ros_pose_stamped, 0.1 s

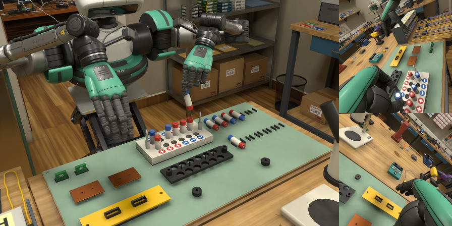R 573 -177 1091, 0 0 -100, 100 2 0, 96, tips 15 -12 123, 21 106 124, 4 106 125, -13 107 122, -28 104 102. L 451 88 1054, -6 -22 -97, -69 72 -12, 6, tips 16 -32 124, 16 -60 126, 7 -45 62, -11 -43 56, -22 -42 51. Base. Camera 1207 -392 1475, -76 43 -49, 50 87 -3
right_pose: {position: {x: 0.5730, y: -0.1767, z: 1.0911}, orientation: {x: 0.700, y: 0.714, z: 0.000, w: 0.001}}
right_gripper: {position: 0.0960}
right_thumb: {thumb_x: 0.0150, thumb_y: -0.0121, thumb_z: 0.1231}
right_index: {index_x: 0.0211, index_y: 0.1057, index_z: 0.1242}
right_middle: {middle_x: 0.0040, middle_y: 0.1063, middle_z: 0.1253}
right_ring: {ring_x: -0.0125, ring_y: 0.1067, ring_z: 0.1216}
right_little: {little_x: -0.0281, little_y: 0.1044, little_z: 0.1022}
left_pose: {position: {x: 0.4507, y: 0.0882, z: 1.0537}, orientation: {x: 0.366, y: -0.924, z: 0.092, w: 0.069}}
left_gripper: {position: 0.0058}
left_thumb: {thumb_x: 0.0157, thumb_y: -0.0318, thumb_z: 0.1239}
left_index: {index_x: 0.0155, index_y: -0.0599, index_z: 0.1255}
left_middle: {middle_x: 0.0068, middle_y: -0.0453, middle_z: 0.0623}
left_ring: {ring_x: -0.0105, ring_y: -0.0432, ring_z: 0.0556}
left_little: {little_x: -0.0220, little_y: -0.0415, little_z: 0.0509}
base: {forward: 0.0000, left: 0.0000, turn_left: 0.000}

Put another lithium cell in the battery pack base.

right_pose: {position: {x: 0.5728, y: -0.1767, z: 1.0910}, orientation: {x: 0.700, y: 0.714, z: 0.000, w: 0.000}}
right_thumb: {thumb_x: 0.0149, thumb_y: -0.0120, thumb_z: 0.1231}
left_pose: {position: {x: 0.4570, y: 0.0418, z: 1.0492}, orientation: {x: 0.411, y: -0.890, z: 0.108, w: 0.167}}
left_gripper: {position: 0.0000}
left_thumb: {thumb_x: 0.0161, thumb_y: -0.0431, thumb_z: 0.1202}
left_index: {index_x: 0.0173, index_y: -0.0485, index_z: 0.1219}
left_middle: {middle_x: 0.0068, middle_y: -0.0453, middle_z: 0.0622}
left_ring: {ring_x: -0.0103, ring_y: -0.0428, ring_z: 0.0556}
left_little: {little_x: -0.0214, little_y: -0.0412, little_z: 0.0514}
base: {forward: 0.0000, left: -0.0002, turn_left: 0.000}
